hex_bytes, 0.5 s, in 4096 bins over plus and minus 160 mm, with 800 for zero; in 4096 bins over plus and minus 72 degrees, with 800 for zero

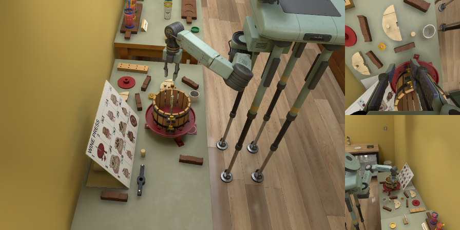R 53 956 1134, -1 100 -7, 94 -2 -34, 36. Base. Camera 1180, 5 74 67, 100 -6 0

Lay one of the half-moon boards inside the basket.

C1F57ABAA82E841B7DB33800800800
